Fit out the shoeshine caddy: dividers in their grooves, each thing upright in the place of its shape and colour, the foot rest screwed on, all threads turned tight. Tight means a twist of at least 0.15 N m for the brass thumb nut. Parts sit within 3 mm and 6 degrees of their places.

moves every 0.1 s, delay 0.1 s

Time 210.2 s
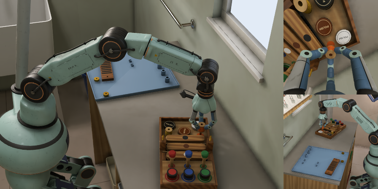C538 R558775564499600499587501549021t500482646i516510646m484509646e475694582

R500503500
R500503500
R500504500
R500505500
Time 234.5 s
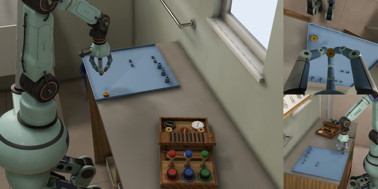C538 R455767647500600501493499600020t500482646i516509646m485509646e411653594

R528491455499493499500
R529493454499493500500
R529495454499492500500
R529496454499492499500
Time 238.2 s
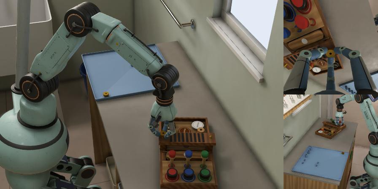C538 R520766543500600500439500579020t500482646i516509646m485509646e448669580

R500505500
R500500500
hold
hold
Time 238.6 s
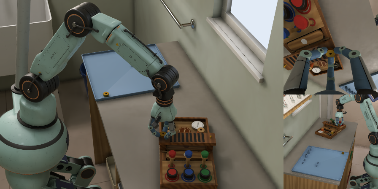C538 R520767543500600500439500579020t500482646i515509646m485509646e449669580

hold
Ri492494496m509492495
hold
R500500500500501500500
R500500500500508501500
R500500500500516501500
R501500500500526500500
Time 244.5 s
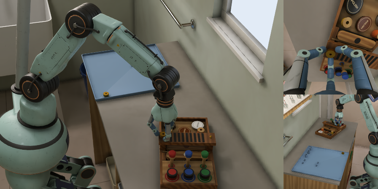C538 R520767543499600500599501487029t500478647i519511646m481511646e449669580

R500500500500447500500
R500500500500448500500
R500500500500447500500
R500500500500447500500
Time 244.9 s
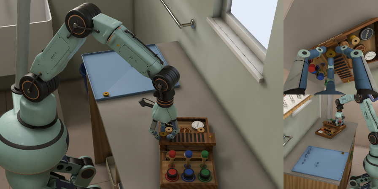C538 R520767543499600500579501562029t500478647i519511646m481511646e449669580

R500500500500447500500
R500500500500447500500
R500500500500447500500
R500500500501448500500
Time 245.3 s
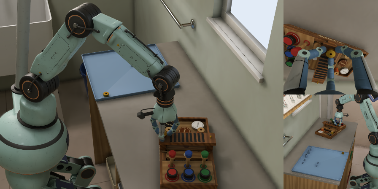C538 R520767543499600499510501600029t500478647i519511646m481511646e449669580

R500500500501448500500
R500500500500448499500
R500500500500450499500
R500500500500469500500
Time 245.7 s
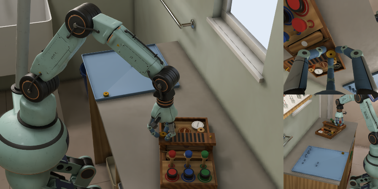C538 R520767543500600500436500577029t500478647i519511646m481511646e449669580

R500500500500489500500
hold
hold
R500500500500501500500t500505500i497498500m504498500
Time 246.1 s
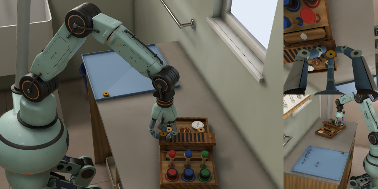C538 R520767543500600500423500564029t500478647i519511646m481511646e449669580

R500500500500503500500
R500500500500507500500t500505500i497498500
R500500500500513500500t500500499i496498500m504498500
R500500500500524500500t500503499i498499499m502499499
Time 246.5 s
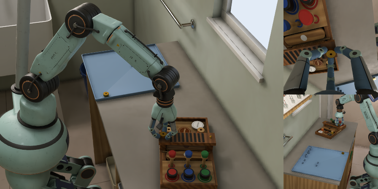C538 R520767543500600500428500570023t500481647i517510646m484510647e449669580

R500500500500535500500t500506497i494497497m506496497
R500500500500544500500t500508497i492497496m507494496
R500500500500549501500t500508497i490497496m508493496
R500500501500551501500t500508497i489497496m509493495
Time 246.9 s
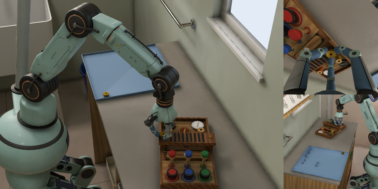C538 R520767543500600500477500597020t500482646i517508646m485510646e449669580

R500500501500552500500i489496495
R500500500500552500500t500509496i489497495
R500500500500551500500
R501500500500551500500m510493494
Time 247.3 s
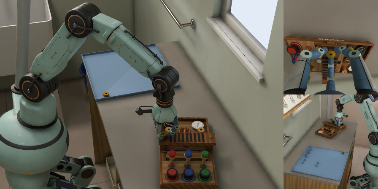C538 R520767543499600500553500585020t500482646i516508646m485509646e449669580

R501500500500551500500
R501500500500552500500
R501500500500552500500
R500500500500552500500
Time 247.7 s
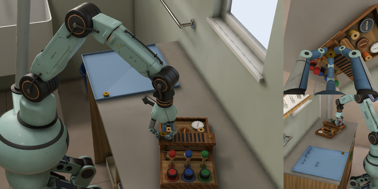C538 R520767543500600500597500524020t500482646i516508646m485509646e449669580

R500499500500552500500
R501499500500551500500
R501500500500552500500
R500500500500551500500
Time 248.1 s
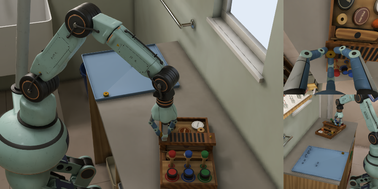C538 R520767543500600500586500449020t500482646i516508646m484509646e449669580

R500500500500552500500
R500500499500552500500
R500499499500552500500
R500499500500552500500
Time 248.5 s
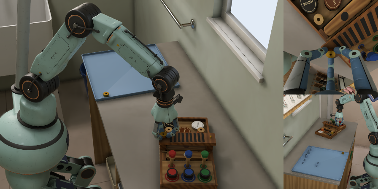C538 R520767543500600500524500403020t500483646i516509646m484509646e449669580

R500500500500552500500t500508497i490498496m510492495
R500500500500552500500
R500500500500551500500
R499500500500551500500
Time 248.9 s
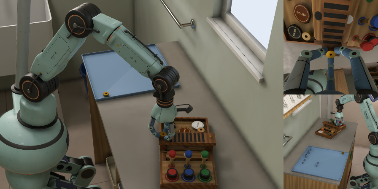C538 R520768543500600500449500414020t500483646i515509646m484509646e449669580

R499500500500551500500
R499500500500552501500
R499500500500552501500
R500500501500552500500
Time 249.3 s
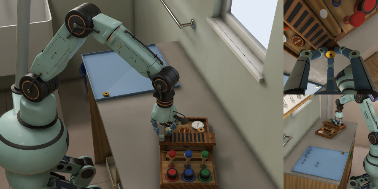C538 R520768543500600500403500475020t500483647i515509646m484509646e449669580

R500500501500548500500
R500500501500529501500
R500500501500510501500
hold
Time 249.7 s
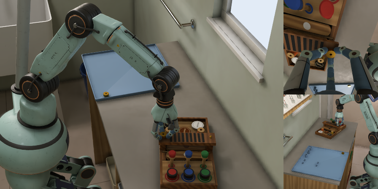C538 R520768543499600500405499530020t500483647i516509646m484509646e449669579

hold
R500500501500498500500t500506498i492498497m508494496
R500500501500494500500t500502499i497499499m503498499
R500500501500483500500t500499500i501500500m499501500
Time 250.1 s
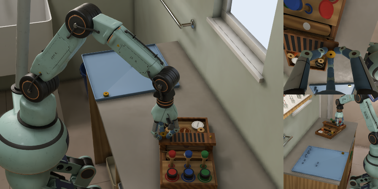C538 R520768543499600500404499529020t500482647i516509646m484509646e449669579

R500500501500471500500t500497500i503502500m497502500
R500500501500459500500t500497500i503502500m497502500
R499500500500451499500
R499500499500448499500t500498500i501500500
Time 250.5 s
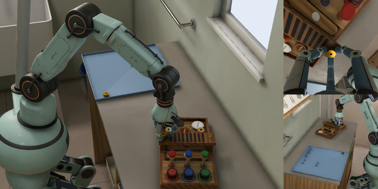C538 R520767543499600500402499480027t500479647i518511646m481511646e449669580

R500499499500447500500
R501499500500447500500i501500500
R500500500500448500500
R499500500500447500500
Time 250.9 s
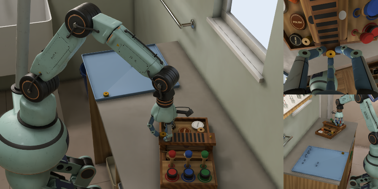C538 R520767543500600500446500416029t500478647i519511646m480511647e449669580

R500500500500447500500
R500500500500447500500
R500500500501448500500
R500499500501448500500
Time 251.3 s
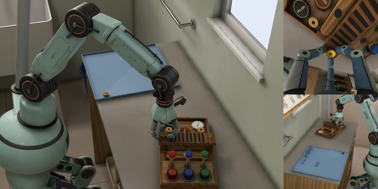C538 R520767543500600500523500403029t500478647i520511646m480511647e449669580

R500500500500447500500
R500500500500447500500
R500500500500447500500
R500500500500446500500
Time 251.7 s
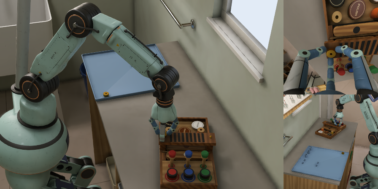C538 R520767543499600500586500449029t500478647i520511646m480511647e449669580

R500500500500447500500
R500500500500448500500
R500500500500447500500
R500500500500447500500
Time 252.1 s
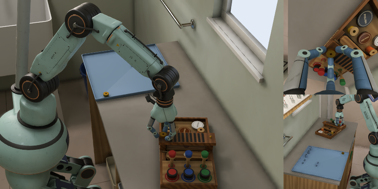C538 R520767543499600500596501527029t500478647i520511646m480511647e449669580

R500500500500447500500
R500500500500447500500
R500500500500447500500
R500500500500447500500
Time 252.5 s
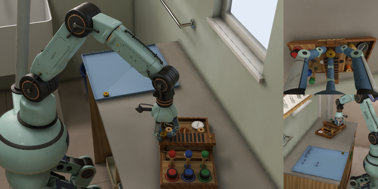C538 R520767543499600500548501588029t500478647i520511646m480511647e449669580

R500500500500447500500
R500500500500447500500
R500500500500447500500
R500500500500447500500
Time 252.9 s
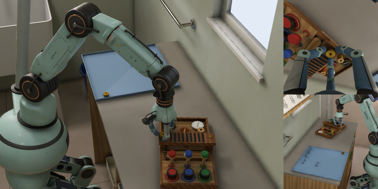C538 R520767543499600500470500595029t500478647i520511646m480511647e449669580

R500500500500451500500
R500500500500470500500
hold
hold
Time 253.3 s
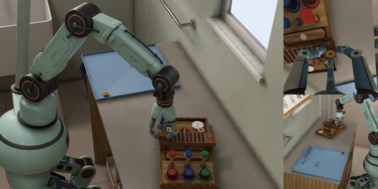C538 R520767543499600499423500564029t500478647i520511646m480511647e449669580

R500500500500500500500
hold
Rt500506500i496498500m505498500
R500500500500501500500
R500500500500503500500t500506500i496498500m505498500
R500500500500507500500t500500499i496498500m500500499
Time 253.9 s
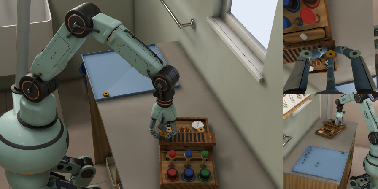C538 R520767543499600499424500564023t500481648i517510646m483510647e449669580

R499500500500513500500i498499500
R499500500500524500500t500506497i496498498m505496497
R500500500500535500500t500511496i493496496m510494496
R500500500500544500500t500509497i495497497m508495497
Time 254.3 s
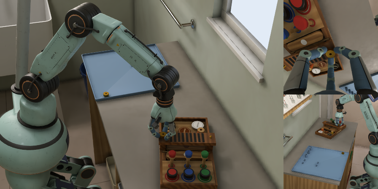C538 R520767543499600499444500583021t500481647i516508646m484510646e449669580

R500500500500549500500t500509497i493497497m508494497
R500500500500551500500t500509497i491497496m508492496
R500500500500551500500t500510496i490497495m509491495
R500500500500551500500t500510496i489496495m510490495
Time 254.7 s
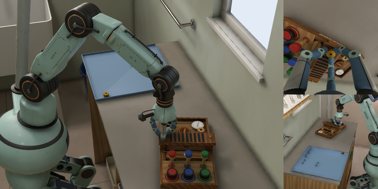C538 R520767543500600500515500599020t500483647i516508646m485511646e449669580

R500500500500552500500
R500500500500552500500
R500500500500552500500i489496495m510490494
R500500500500551500500
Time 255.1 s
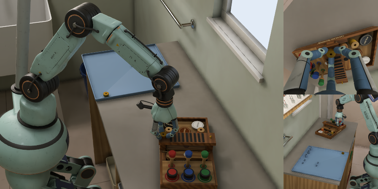C538 R520767543500600500580500560020t500483647i516508646m485510647e449669580

R500500500500551500500
R500500500500552500500
R500500500501551500500
R500500499501551500500
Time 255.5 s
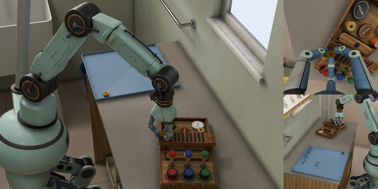C538 R520767543500600500599500485020t500483647i516508646m485510647e449669580

R500500499500552500500
R500500500500552500500i488497494m509489494
R500500499500551500500
R500500499500551500500
